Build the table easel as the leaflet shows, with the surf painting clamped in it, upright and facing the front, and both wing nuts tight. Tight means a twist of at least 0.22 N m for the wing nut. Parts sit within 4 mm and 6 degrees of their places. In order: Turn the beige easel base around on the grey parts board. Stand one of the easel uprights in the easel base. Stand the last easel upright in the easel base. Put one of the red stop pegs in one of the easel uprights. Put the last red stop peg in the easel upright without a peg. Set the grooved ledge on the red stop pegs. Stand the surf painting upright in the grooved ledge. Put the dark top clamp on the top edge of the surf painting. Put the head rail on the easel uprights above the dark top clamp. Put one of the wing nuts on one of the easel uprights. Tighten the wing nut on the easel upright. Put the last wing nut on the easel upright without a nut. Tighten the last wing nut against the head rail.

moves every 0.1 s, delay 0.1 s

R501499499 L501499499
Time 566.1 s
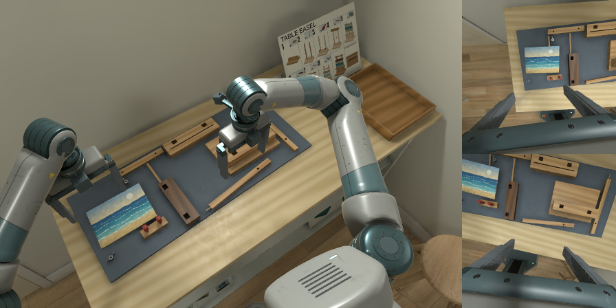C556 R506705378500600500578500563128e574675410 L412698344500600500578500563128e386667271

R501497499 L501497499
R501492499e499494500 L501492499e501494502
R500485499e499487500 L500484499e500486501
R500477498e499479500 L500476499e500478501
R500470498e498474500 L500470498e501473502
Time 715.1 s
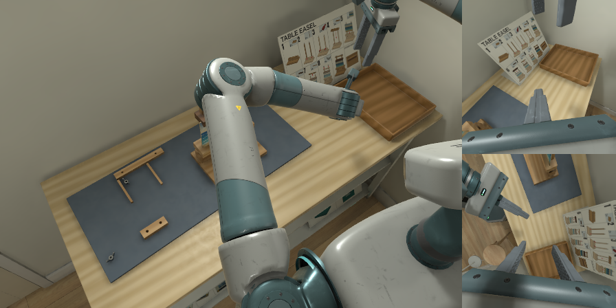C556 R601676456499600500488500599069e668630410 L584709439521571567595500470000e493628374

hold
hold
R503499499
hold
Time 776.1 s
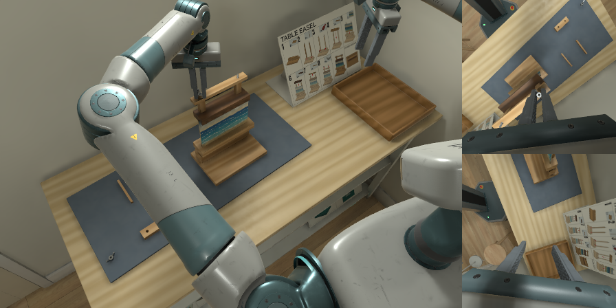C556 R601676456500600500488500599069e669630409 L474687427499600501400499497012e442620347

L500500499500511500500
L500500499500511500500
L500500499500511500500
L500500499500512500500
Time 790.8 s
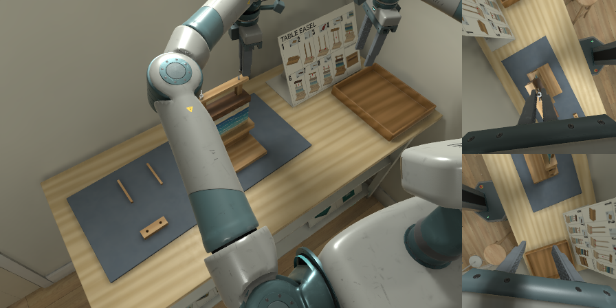C556 R601676456500600500488500599069e669630409 L509676443501600500531500405013e470617364

L498511508
L497511501
hold
hold
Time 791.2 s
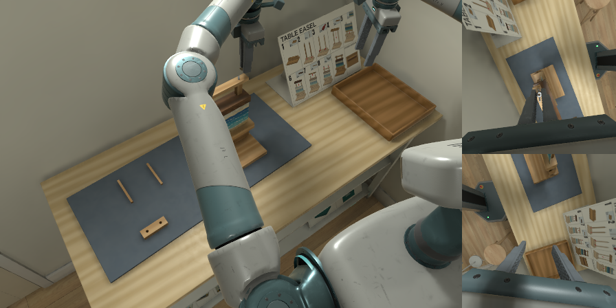C556 R601676456500600500488500599069e669630409 L509679447500600501536501407013e477620367

hold
hold
hold
hold
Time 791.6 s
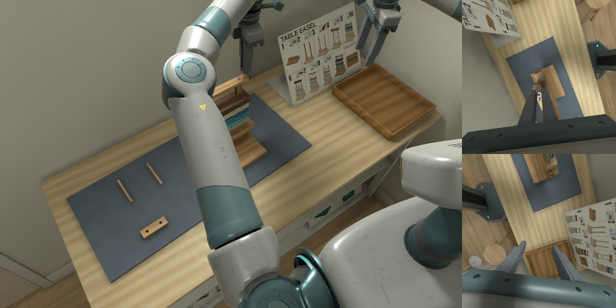C556 R601676456500600499488501599069e669630409 L509680447500600501536501407013e477620367

hold
hold
L498500496
hold
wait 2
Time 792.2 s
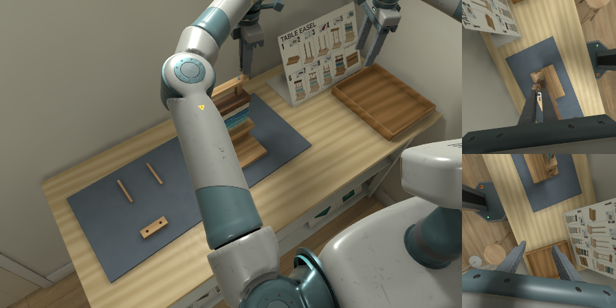C556 R601676456500600499488501599069e669630409 L509680447500600501536501407013e476620367

L499499498
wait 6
L499499498
L498499497
L496500497501500500500
L495501497
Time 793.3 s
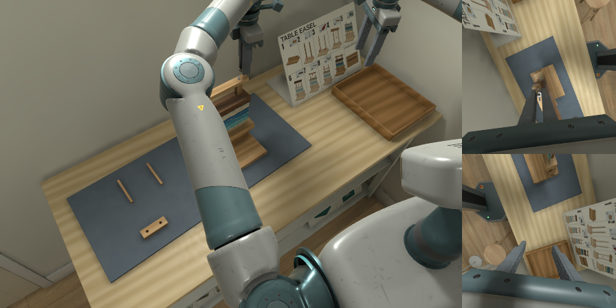C556 R601676456500600499488501599069e669630409 L508680447500600501536501407013e475620367

L494502497
L494502497500499499500
L494502497
L494502497501499499500
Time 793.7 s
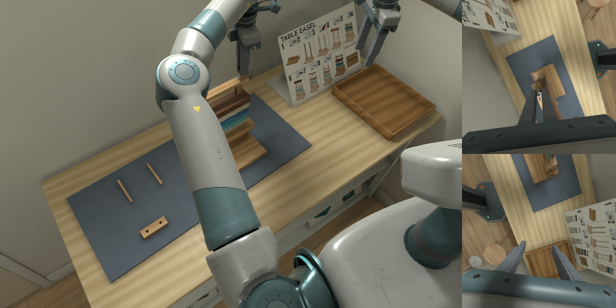C556 R601676456500600499488501599069e669630409 L507681446500600502536501407013e473620366

L494502497
L495502497
L496502497
L497503497
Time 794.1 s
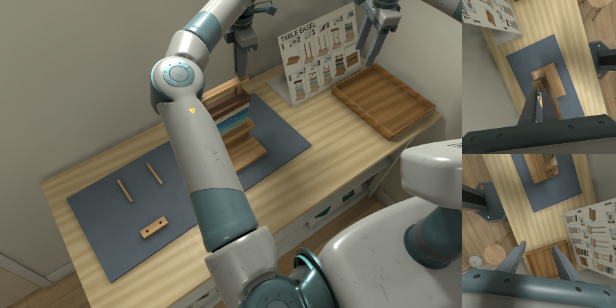C556 R601676456500600499488501599069e669630409 L505682446501600502537502407013e471621365

L498503498
L499504498
L499504498
L499505498
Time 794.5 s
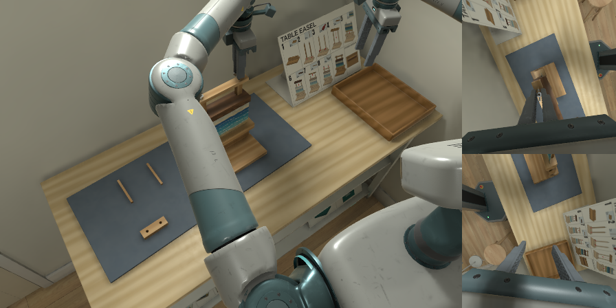C556 R601676456500600499488501599069e669630409 L504683446501600502537502407013e470622365

L499505498
L500504498
L500503498
hold
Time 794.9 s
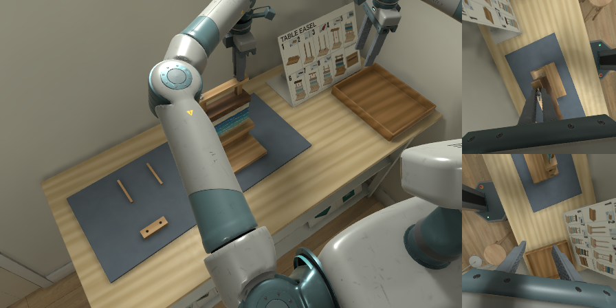C556 R601676456500600499488501599069e669630409 L504685446501600502537502407013e470623365

hold
hold
hold
L499500498501523500500
L499500498501546501500
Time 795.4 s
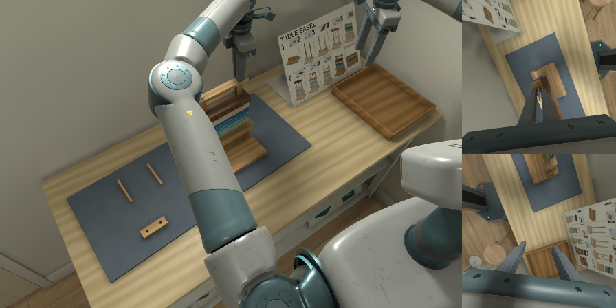C556 R601676456500600500488500599069e669630409 L504686446501600502537502407013e470623365

L499500498501563502500
L499500498501568502500
L500500499501569502500
L500500499501569501500
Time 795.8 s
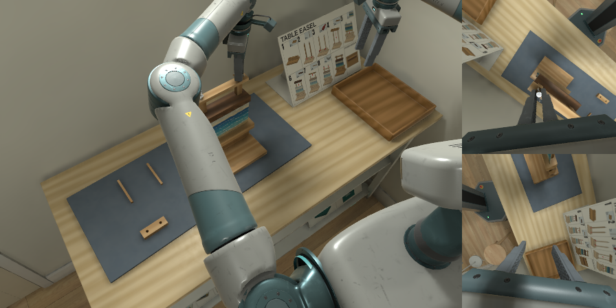C556 R601676456500600499488501599069e669630409 L504686446501600502474502404013e469624366

L500500499501568501500
L500500498501568501500
L499500498501568501500
L500500498501568501500
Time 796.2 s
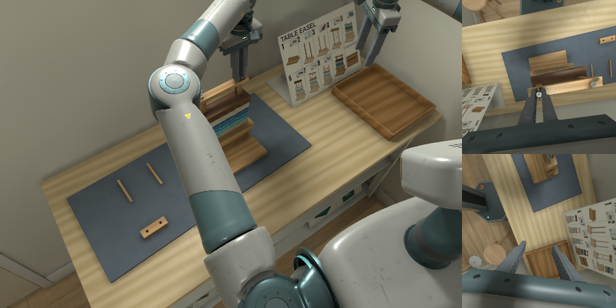C556 R601676456500600500488500599069e669630409 L504686446501600502411502455013e469626366

L500500499501568501500
L500500499501568501500
L500500498501569501500
L500500498501569501500
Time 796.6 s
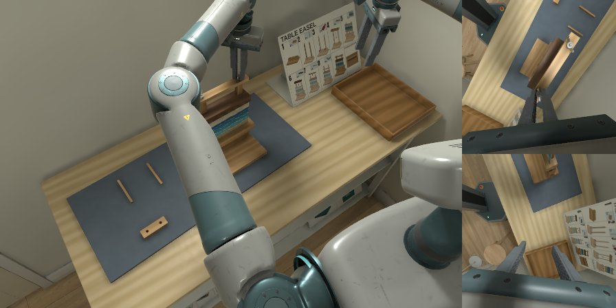C556 R601676456500600499488501599069e669630409 L504686446501600502407500536013e469628366

L500500498501569501500
L500500499501568501500
L500500499501568501500
L500500498501568501500
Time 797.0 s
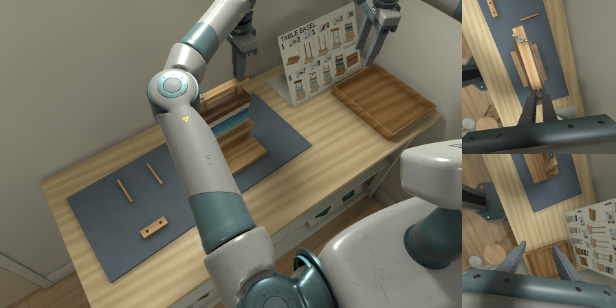C556 R601676456500600499488501599069e669630409 L504686446501600502465498594013e469629367

L500500498501568502500
L500500498501568502500
L500500498501568502500
L500500498501568501500
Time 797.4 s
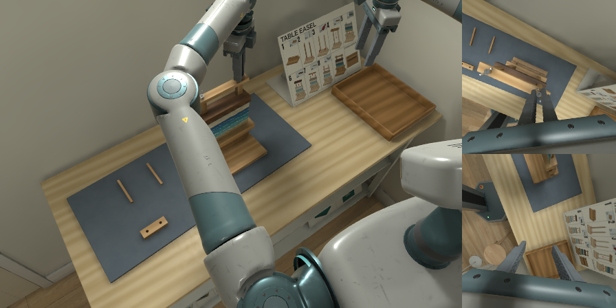C556 R601676456500600499488501599069e669630409 L504686446501600502546498589013e469630367

L500500498501569501500
L500500498501568501500
L499500498501564501500
L499500498501557501500
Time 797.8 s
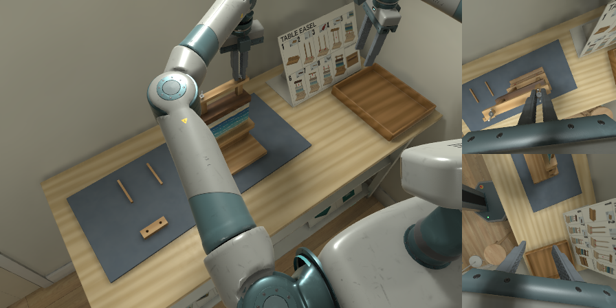C556 R601676456500600499488501599069e669630409 L504686446501600502597498525013e469631367

L499500498500538501500
L499500498500519501500
hold
hold
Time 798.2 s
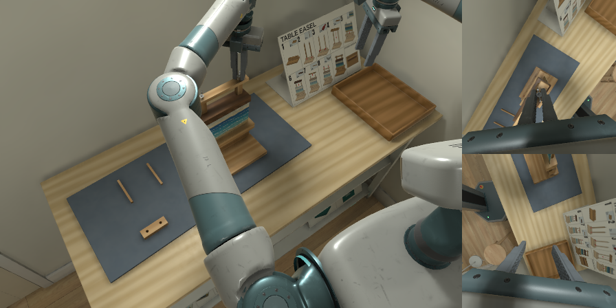C556 R601676456500600500488500599069e669630409 L504686446501600502596500473013e469632367

hold
L500499498500478499540
L500499498500456499540
L499498498500441499521
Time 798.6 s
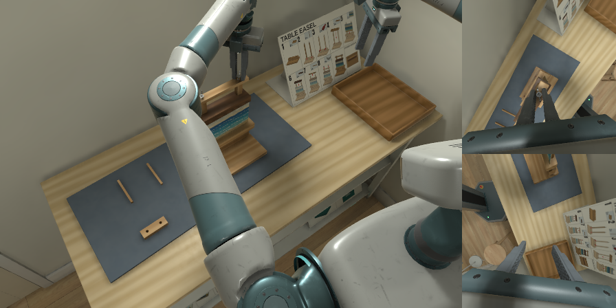C556 R601676456500600499488501599069e669630409 L504686446501600502597500477033e469632367

L499498498500437499500
L499498498500437498500e503496501
L499499498500437498500
L499499498499437498500
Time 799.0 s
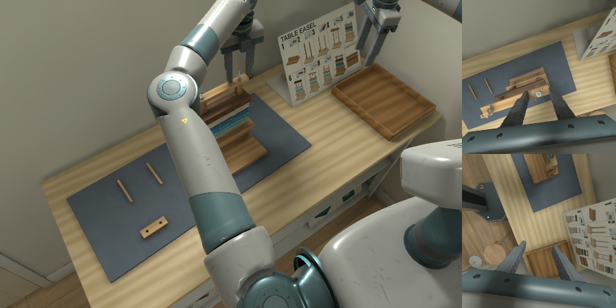C556 R601676456500600499488501599069e669630409 L504686446500600503587498549054e469631367

L500499498499437498500
L500499498500437498500
L500499498500437498500
L499499498500437498500
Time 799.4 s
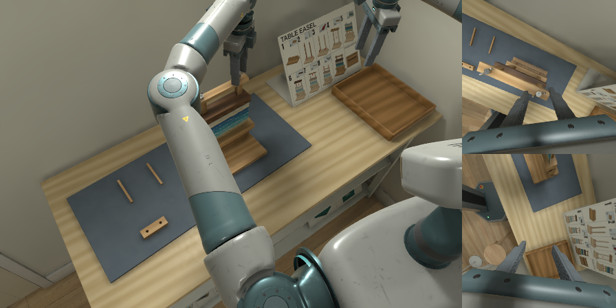C556 R601676456500600499488501599069e669630409 L504686446501600502527498596054e469629367

L499498498500436498500
L499498498499436498500
L500499498499437498500
L500499498499437499500
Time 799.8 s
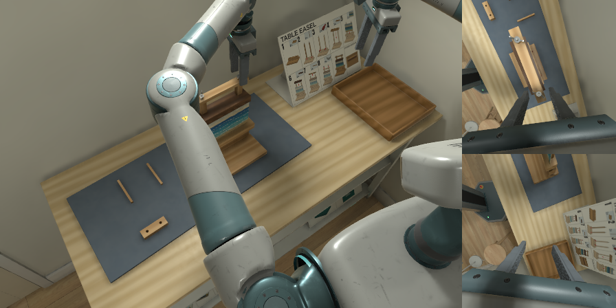C556 R601676456500600499488501599069e669630409 L504686446501600502452498587054e469629366

L500499498500437499500
L499499498500437499500
L499499498500437498500
L499499498500437498500
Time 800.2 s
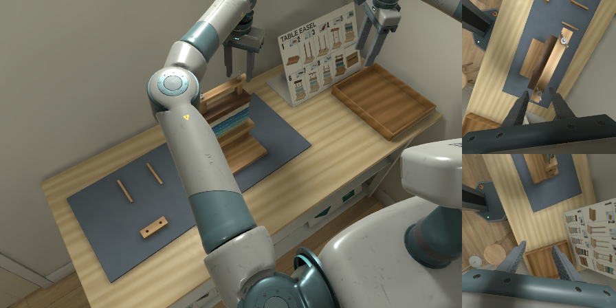C556 R601676456500600499488501599069e669630409 L504686446501600502404500529054e469628366

L500499498500437498500
L500499498499437499500
L499499498499437499500
L499499498499436499500e506495501
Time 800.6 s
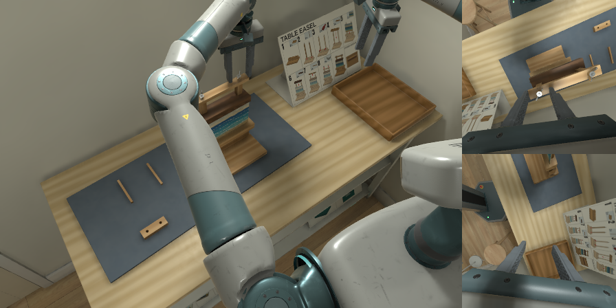C556 R601676456500600499488501599069e669630409 L504686446501600503412502453054e469627366

L499499498500436498500
L499499498500437498500
L499499498500437498500
L500499498499437498500
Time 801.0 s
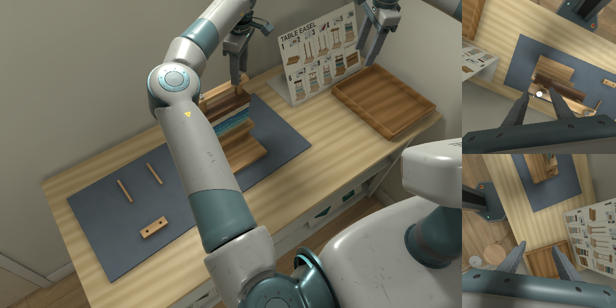C556 R601676456500600499488501599069e669630409 L504686446501600503470503405054e469624366

L500499498499440499460
L500499498499459499460
L500499498500484500460
L499499498500518500490
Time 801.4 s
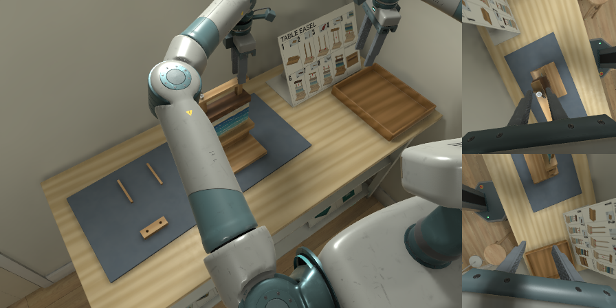C556 R601676456500600499488501599069e669630409 L504686446501600502539502408025e470623366

L499499498501544501487
L499499498501560501500
L499499498501566502500
L499499498501568502500
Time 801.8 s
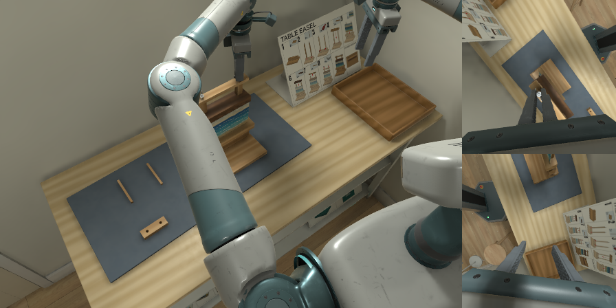C556 R601676456500600499488501599069e669630409 L504686446501600502502502400012e469624366

L500499498501569502500
L500499498501569501500
L500499499501566501500
L500499499501552501500
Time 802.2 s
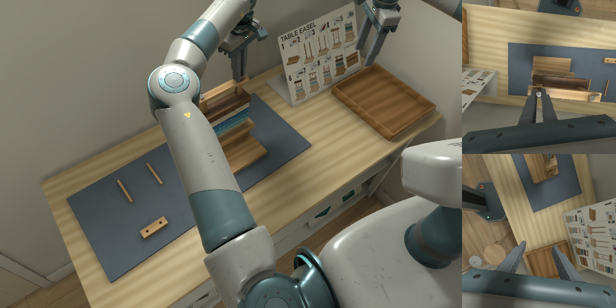C556 R601676456500600499488501599069e669630409 L504686446501600502427502432012e469626366

L500499498501538501500
L500499498501527500500
L499499498501524500500
L499499499501523500500
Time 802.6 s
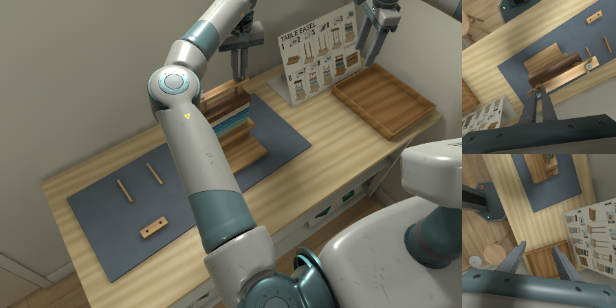C556 R601676456500600499488500599069e669630409 L504686446501600502402501480012e469627366

L499499499501525500500
L500499498501538501500
L500499498501552501500
L500499498501563501500
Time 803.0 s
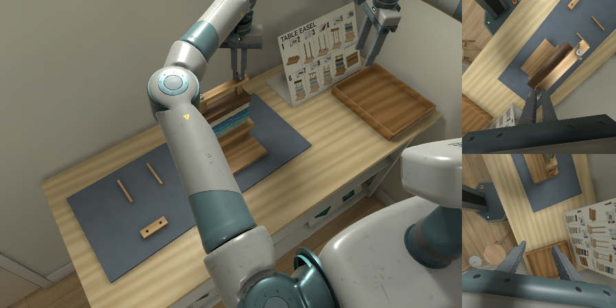C556 R601676456500600499488501599069e669630409 L504686446501600502401500513012e469627366

L500499498501567501500
L500499498501568501500
L500499498501568501500
L499499499501568501500
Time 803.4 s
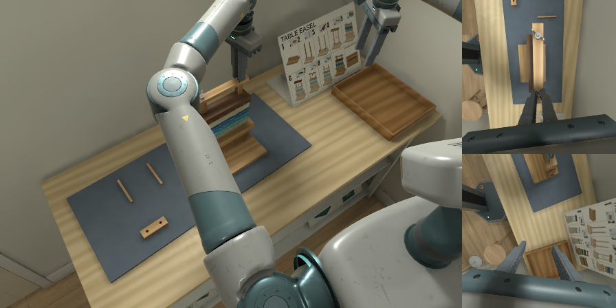C556 R601676456500600499488501599069e669630409 L504686446501600502440499580012e469629366

L499499499501568502500
L500499498501569502500
L500499498501569502500
L500499498501568501500
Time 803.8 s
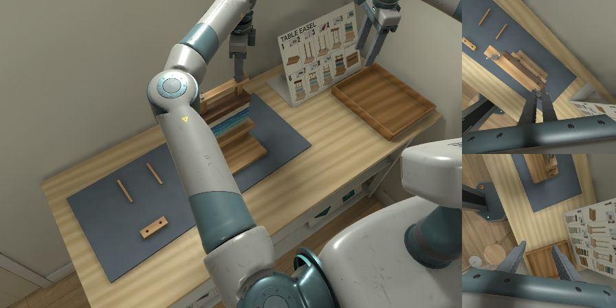C556 R601676456500600499488501599069e669630409 L504686446501600502519498598012e469630367

L499499498501568501500
L499500498501568501500
L499500498501568501500
L499499498501568502500
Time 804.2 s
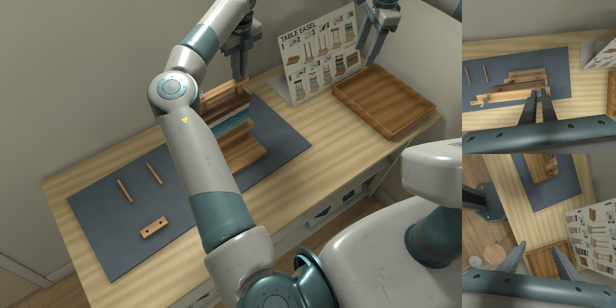C556 R601676456500600499488501599069e669630409 L504686446501600502586498552012e469631367

L500499499501565502500
L500499499501547501500
L500499499501525500500
hold
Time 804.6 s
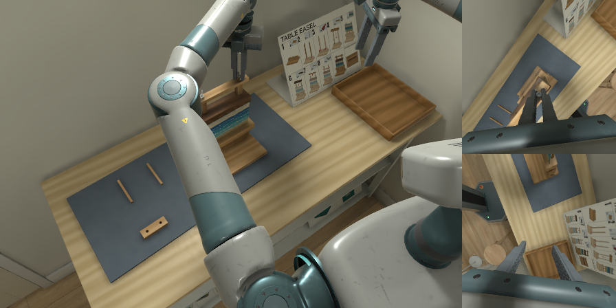C556 R601676456500600499488501599069e669630409 L504686446501600502598500478012e469631367

hold
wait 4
L501499499
hold
hold
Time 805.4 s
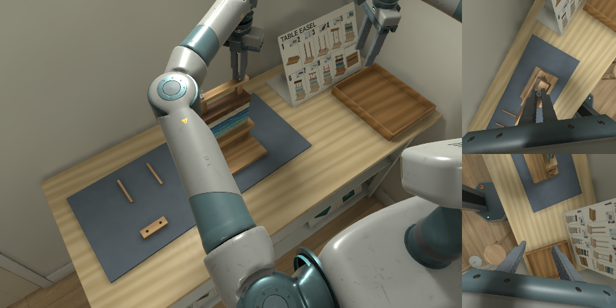C556 R601676456500600499488501599069e669630409 L504686446501600502596500471012e469632367

hold
L500499498501478499540
L500499498500454499540
L499499498500437498528
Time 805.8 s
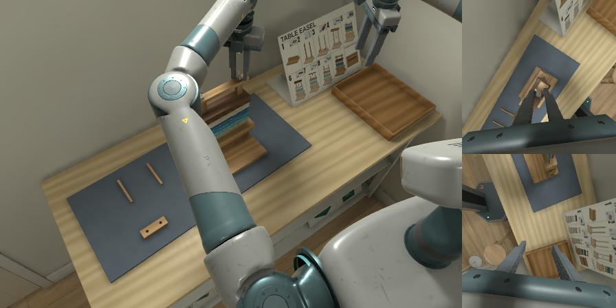C556 R601676456500600499488501599069e669630409 L505686446501600502599500484041e469631367

L499499498500433498500
L499499498500433498500
L499499498499432498500
L499499498499432498500
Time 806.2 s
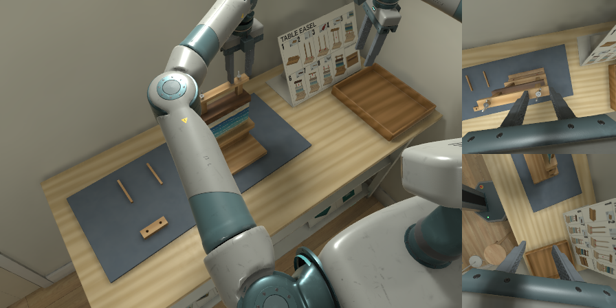C556 R601676456500600499488501599069e669630409 L505686446501600503579498561054e469631367

L499499498499432498500e505495501
L500499498500433498500
L500499498500432498500
L499499498500432498500
